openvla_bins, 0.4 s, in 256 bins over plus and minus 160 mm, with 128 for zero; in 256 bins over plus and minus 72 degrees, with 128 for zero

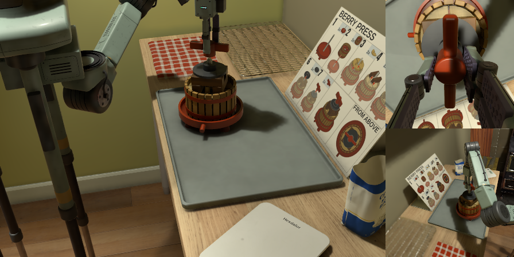R 47 -242 1282, 4 83 55, 31 -54 78, 34. Base. Camera 772, -4 -83 -56

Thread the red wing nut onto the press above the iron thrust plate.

128 133 131 128 128 128 51 128 128 128
